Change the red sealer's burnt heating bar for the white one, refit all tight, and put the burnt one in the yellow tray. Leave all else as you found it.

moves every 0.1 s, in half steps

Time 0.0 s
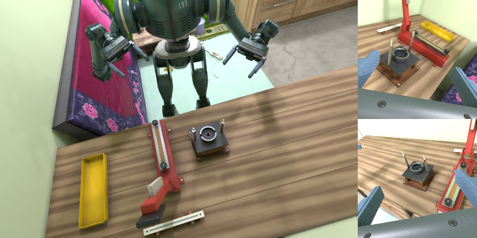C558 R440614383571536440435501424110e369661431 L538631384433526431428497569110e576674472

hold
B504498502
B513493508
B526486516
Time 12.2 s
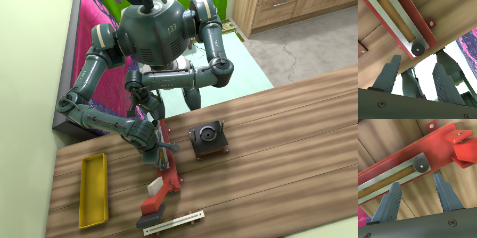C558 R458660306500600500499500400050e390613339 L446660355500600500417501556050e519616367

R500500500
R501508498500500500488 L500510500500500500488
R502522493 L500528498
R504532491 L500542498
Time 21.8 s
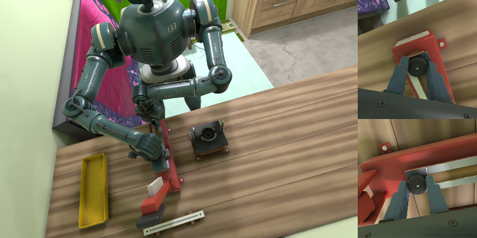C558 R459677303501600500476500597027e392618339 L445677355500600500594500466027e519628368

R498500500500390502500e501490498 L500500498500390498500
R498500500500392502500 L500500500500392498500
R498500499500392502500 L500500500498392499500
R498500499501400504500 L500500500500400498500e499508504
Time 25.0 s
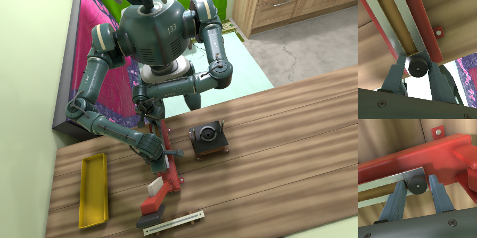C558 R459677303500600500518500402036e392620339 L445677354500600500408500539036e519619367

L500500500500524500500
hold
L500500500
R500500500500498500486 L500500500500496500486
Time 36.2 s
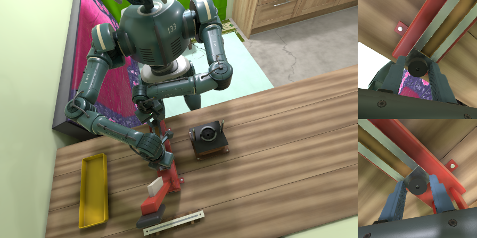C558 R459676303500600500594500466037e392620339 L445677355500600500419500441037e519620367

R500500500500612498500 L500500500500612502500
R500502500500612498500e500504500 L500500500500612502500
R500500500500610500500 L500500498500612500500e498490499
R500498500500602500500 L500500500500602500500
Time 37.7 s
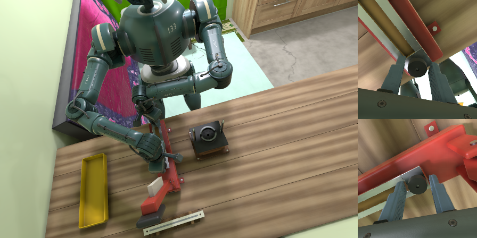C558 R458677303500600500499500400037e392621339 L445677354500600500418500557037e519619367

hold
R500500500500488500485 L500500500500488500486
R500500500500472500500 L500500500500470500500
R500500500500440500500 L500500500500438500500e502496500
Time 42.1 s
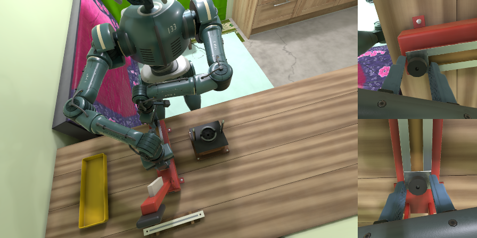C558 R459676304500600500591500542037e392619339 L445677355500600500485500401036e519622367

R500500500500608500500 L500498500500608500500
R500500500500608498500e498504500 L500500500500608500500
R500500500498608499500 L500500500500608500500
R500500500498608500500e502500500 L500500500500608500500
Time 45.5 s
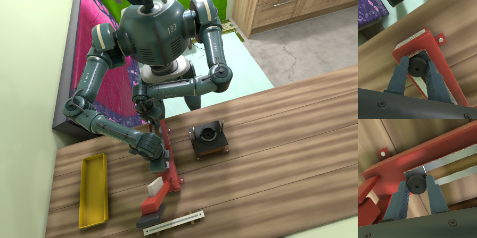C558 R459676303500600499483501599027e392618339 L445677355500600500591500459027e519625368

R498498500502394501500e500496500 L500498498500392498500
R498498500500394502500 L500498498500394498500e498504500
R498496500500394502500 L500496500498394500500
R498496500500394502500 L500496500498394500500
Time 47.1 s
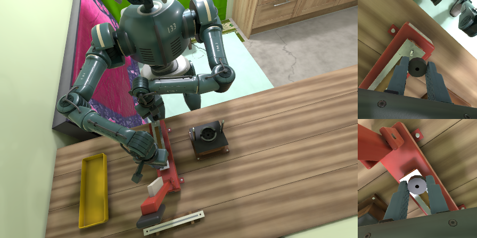C558 R455668301500600499401500512027e389613339 L448669356499600500577501564027e523626368

R425528440e474508504 L559530522501588498500
R422540437500500502500e481508505 L560542524500594500500
R425544440 L560542524500596500500e566508518
R440554451 L562542524502596500500e563506521
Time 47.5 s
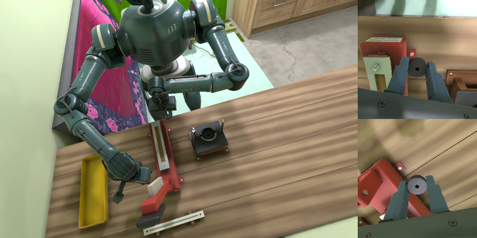C558 R439674288500600500401500512027e385616340 L461675361500600500600500503027e536628372

R456566464 L561542522502594500500e562502524
R477574481 L560544524500594500500
R495572495 L557542523500590500500
R500556500 L546550519500572500500
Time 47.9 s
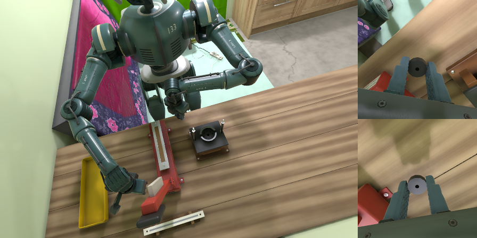C558 R432690281499600500401499512027e387623340 L475685366500600500573500431027e550629378

R500538500 L532554513500550500500
R500526500 L516546506500526500500
R500522500 L504534501
R500512500 L500524500
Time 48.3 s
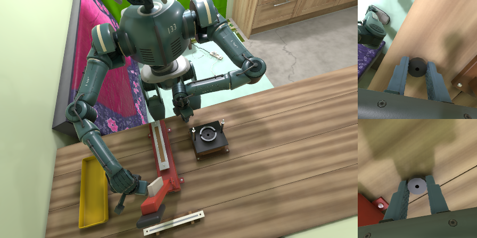C558 R432697281500600500401500512027e388626340 L480695368500600500554500416027e553633381

L500520500
L500512500500500500500
hold
hold
L500500500
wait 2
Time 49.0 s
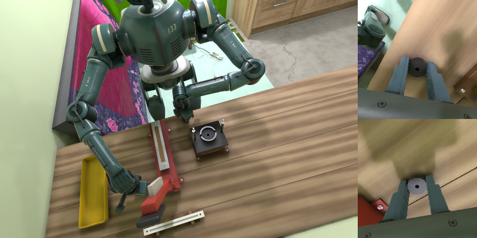C558 R432698281499600500401500512027e388626340 L480698368500600500554500416027e553634381

R500500500
R500500500500500500531 L500500500500500500521
hold
hold
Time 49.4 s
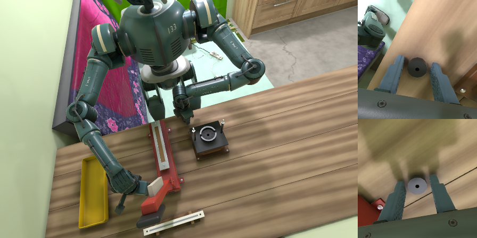C558 R432698281500600500401500512042e388626340 L480698368500600500554500416045e553634381

hold
hold
hold
R500492500 L500492500
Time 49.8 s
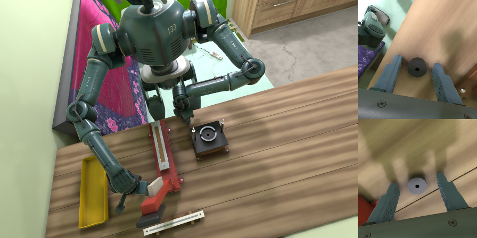C558 R432698281499600500401499512058e388626340 L480698368500600500554500416048e553634381

R500468502 L500470498
R501446506498498500500 L501448496500506500500
R505432513494496500500 L502434493501520498500
R513428526490492500500 L505428486503538495500
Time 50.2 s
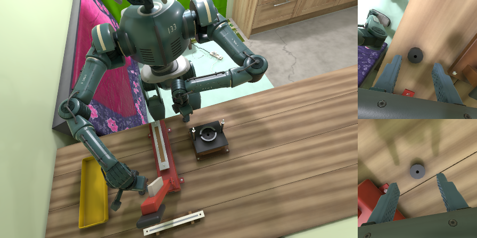C558 R432687283499600497401500511058e384622340 L480688367500600500549500413048e554629380

R521432542482488500500 L507424478502560493500
R526440553476484502500 L509428471502576493500
R530448561471482501500e452470516 L512434466501586489500
R532456562469482500500e457476517 L513438462499590486500
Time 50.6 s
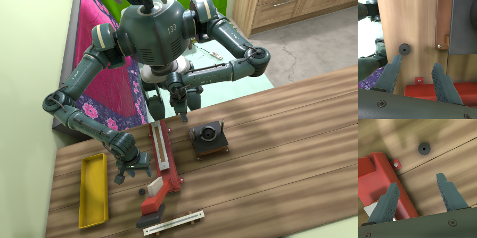C558 R437674294500598479400500500058e373615343 L482672361507600499497500400048e552618377

R532460562468482498500e465480515 L514438457496590484500
R532458562468484498500 L515436453493586481500
R532458560468486496500 L516432451489582480500
R531460558466486496500 L515428447483578480500
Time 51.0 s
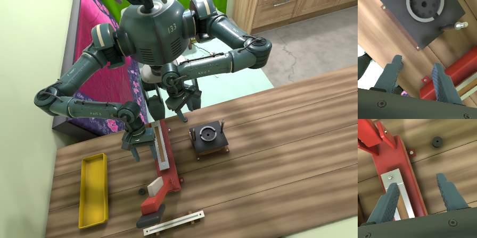C558 R445663309507588453401500487058e367611346 L486656350517597484431500427048e549606376

R531460556466486496500 L514424441474570478500
R530460554467488494500 L514422441470562479500
R530460552467490492500 L514420439464552480500e516448521
R527474549467492494500 L513418437458542482500e520452524
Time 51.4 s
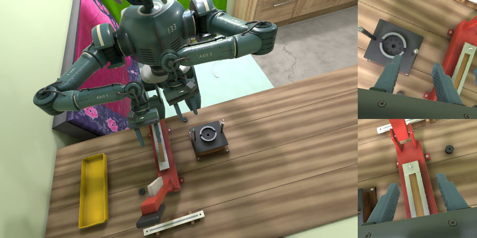C558 R451655320515572433402500478058e368610346 L489639337518586452407500464048e551595379

R522508538474494496500 L514420441457530484500e516460523
R515536525483496496500 L514438447460518487500
R507546513 L510482458467510490500
R500542502 L506520474476504494500
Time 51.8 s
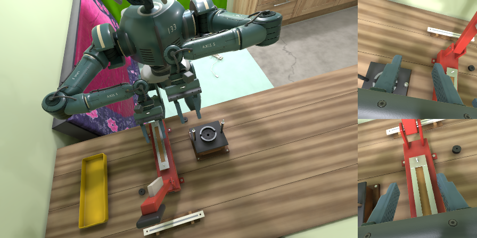C558 R453662325518564426403500476058e372615344 L491630326518568429403501476048e554589382

L503540489
R500506500 L500536498
L500520500
L500506500
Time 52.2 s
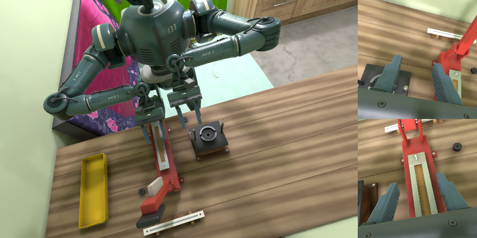C558 R453663325518564426403500476058e372617344 L491635326518566427403500476048e554593381

hold
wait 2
R498516500
R498532500
R498538500
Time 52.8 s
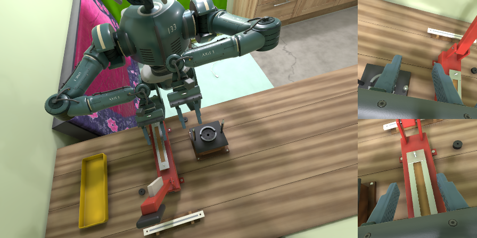C558 R453666325518564426403500476058e372619344 L491636326518566427403500476048e554593381

R498538500
R500536500
R500532500
R500526500
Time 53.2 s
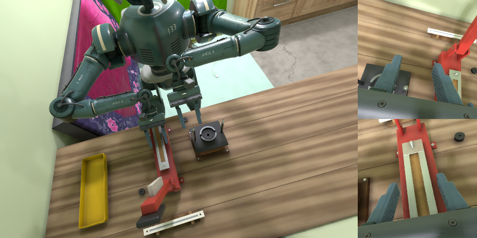C558 R453674325518564426403500476058e373623344 L491636326518566427403500476048e554593381

R499520502
R500512502
R500504500
hold
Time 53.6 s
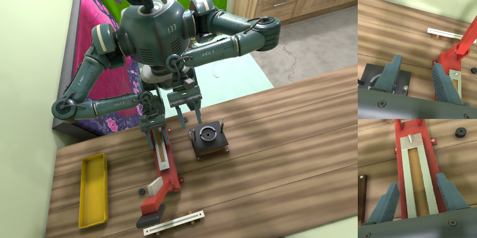C558 R453677325518564426403500476058e373625345 L491636326518566427403500476048e554593381

hold
R500500500500500500474
hold
hold
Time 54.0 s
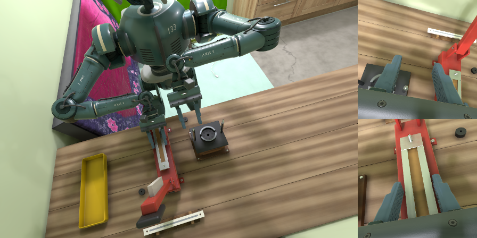C558 R453677325518564426403500476042e373625345 L491636326518566427403500476048e554593381

hold
hold
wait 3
R500478500
R498458499 L498502500
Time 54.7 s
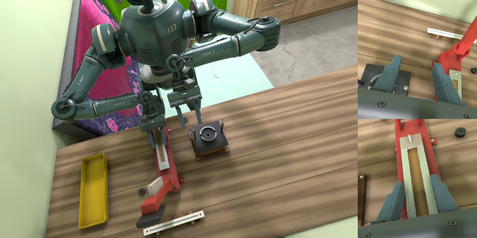C558 R453677325518565426403500476041e373624345 L491636326518566427403500476048e554593381

R484450496e481464505 L485514498
R467460494 L467528492
R446496489 L450540488
R428534483 L438550485
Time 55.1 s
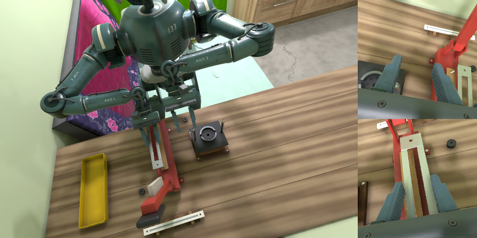C558 R446669324518565426403500476041e364618348 L485641324518566427403500476048e548596377

R421554483 L432556484
R421554483 L430556483
R421554483500498502500 L432556482
R424554484 L432558484498500500500
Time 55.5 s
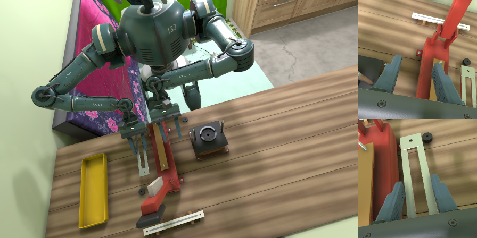C558 R429681319519564426403500475041e348621361 L470653320519566427403500475048e533603369

R446556491500500500500 L435554485
R472556497 L439548486
R489544499 L454538489
R498530500 L469528491
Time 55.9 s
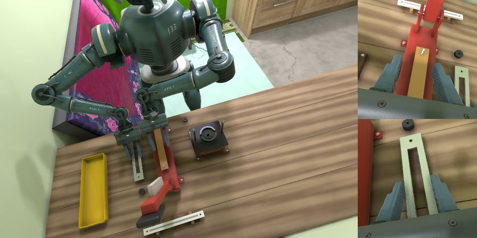C558 R421693318519564426403500475041e344624366 L457664317519566427403500475048e519610367

R500520502 L484514496
R500516502 L494502500
R500510500
hold
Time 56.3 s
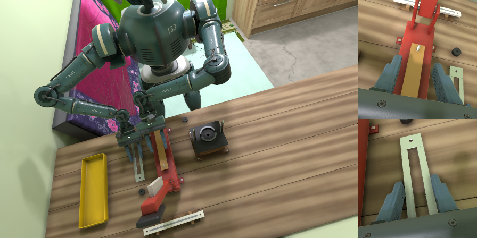C558 R421696318519564426403500476041e345626365 L455666316519566427403500475048e517612367

hold
hold
L500522500500502500500
L499542502
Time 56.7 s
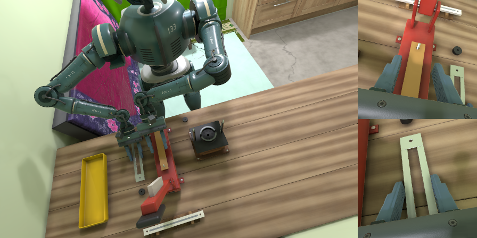C558 R421696318519564426403500476041e345626365 L455667316518566427403500476048e517613367

L499550502
L498544500
L500538500
L500528500
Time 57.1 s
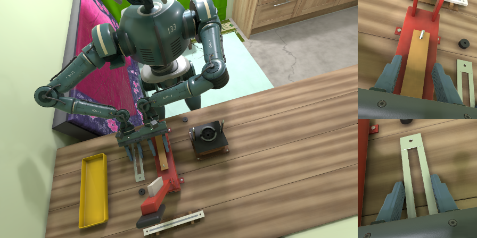C558 R421696318519564426403500476041e345626365 L454678316518566427403500476048e515618367

L502516500
L500506500
hold
hold
L500498500500500500474
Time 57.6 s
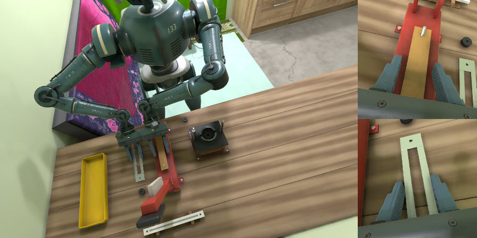C558 R421696318519564426403500476041e345626365 L455679316518566427403500476048e515619367

hold
hold
hold
hold
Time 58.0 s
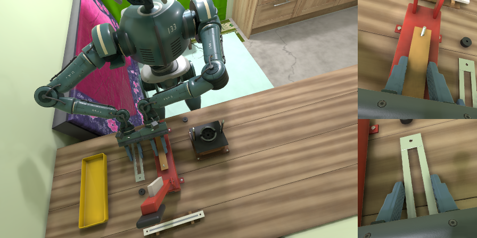C558 R421696318519564426403500476041e345626365 L454679317518566427403500476030e515619367

hold
hold
hold
R500500500
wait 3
R500500500500500500513 L500478500
R500496500 L502456500
R500480500 L506442500
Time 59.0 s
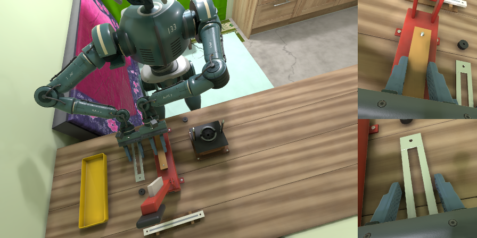C558 R421696318519564426403500476054e345626365 L455674316518566427403500476030e516617367

R502460500 L511436503
R510444500 L531432509
R523436502502500500500 L553432514
R545436507502500501500 L568436516
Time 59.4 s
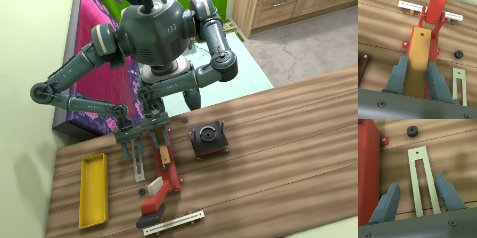C558 R423687318519564426403500475054e344622366 L459662318518565426403500476030e525608367

R566438510504500501500 L577438518
R575442512504500501500 L579438517
R578442514504500501500e571478437 L579438517
R578442515504502501500 L577440518
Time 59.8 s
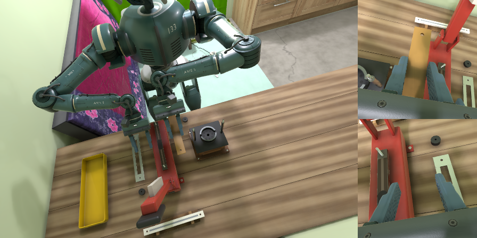C558 R439672321518567428403500475054e356618354 L478646322518565426403500476030e542600373

R576448514504502501500 L572444517
R565484511504500501500 L557454513
R547524507 L537468509
R523550502 L518484506
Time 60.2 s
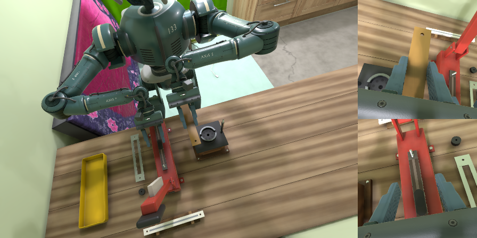C558 R453668324517569430403500476054e371617344 L491636326518565426403500476030e554595380

R506558500
R498552500
R498540500
R500520500
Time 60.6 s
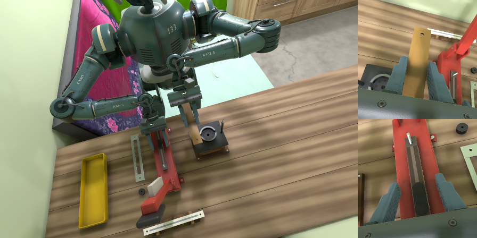C558 R453679324517569430403500476054e373624344 L491635326518565426403500476030e555595381

hold
hold
hold
R500500500500500500460
R500500500500500500460
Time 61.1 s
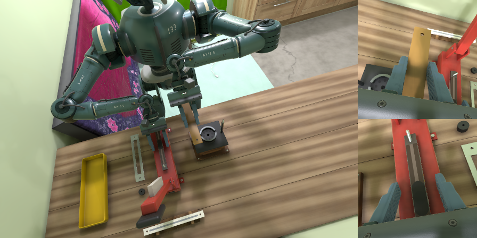C558 R453680324517569430403500476053e373624344 L491636326518565426403500476030e555595381

R500500500500500500460
hold
hold
hold
